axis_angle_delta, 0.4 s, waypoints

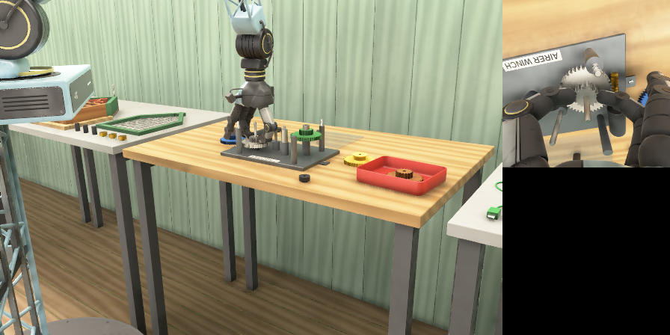R 611 234 43, -2 3 -100, -45 89 4, 29, tips 0 -27 158, 30 103 173, 0 25 160, -30 95 176. Base. Camera 354 -1092 387, 17 94 -30, 98 -19 -3

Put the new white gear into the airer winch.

position: 0.0 0.0 -0.3; gripper: 2.7; thumb: 0.0 0.0 0.0; index: 0.0 0.0 0.0; middle: 0.0 0.0 0.0; ring: 0.0 0.0 0.0
base: 0.0 0.0 0.0
